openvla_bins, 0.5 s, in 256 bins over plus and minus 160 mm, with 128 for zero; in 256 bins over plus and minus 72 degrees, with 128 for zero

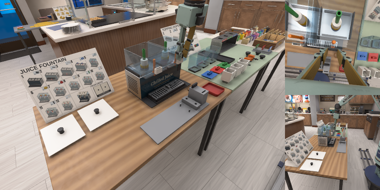R 222 -227 801, -2 72 69, 79 -42 46, 41. Base. Camera 558, -6 -79 -61

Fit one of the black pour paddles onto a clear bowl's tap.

128 128 128 128 128 128 75 128 128 128
